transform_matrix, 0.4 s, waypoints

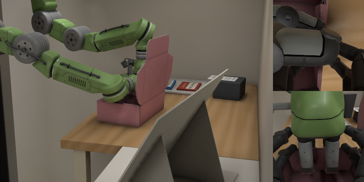R 560 107 102, 5 99 -12, 100 -5 0, 86, tips 18 -51 147, 18 51 147, -18 51 147, -18 -51 147. L 562 115 40, 1 0 -100, 5 100 0, 6, tips 18 12 142, 18 -10 142, -18 -10 142, -18 11 142. Base. Camera 1074 -1336 464, -34 91 -25, 94 35 0
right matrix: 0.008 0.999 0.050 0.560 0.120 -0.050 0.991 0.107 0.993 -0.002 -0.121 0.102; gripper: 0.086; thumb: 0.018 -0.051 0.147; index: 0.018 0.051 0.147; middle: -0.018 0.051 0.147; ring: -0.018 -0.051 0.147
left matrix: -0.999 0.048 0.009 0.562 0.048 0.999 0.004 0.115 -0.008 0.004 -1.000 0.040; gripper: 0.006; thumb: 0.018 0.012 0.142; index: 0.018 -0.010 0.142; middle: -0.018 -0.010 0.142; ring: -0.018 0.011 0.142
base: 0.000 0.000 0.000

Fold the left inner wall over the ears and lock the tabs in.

right matrix: 0.004 0.999 0.051 0.561 0.124 -0.051 0.991 0.107 0.992 0.002 -0.124 0.089; thumb: 0.018 -0.051 0.146
left matrix: -0.999 0.047 0.002 0.562 0.047 0.999 -0.003 0.114 -0.002 -0.003 -1.000 0.039; gripper: 0.000; index: 0.018 -0.009 0.142; middle: -0.018 -0.009 0.142
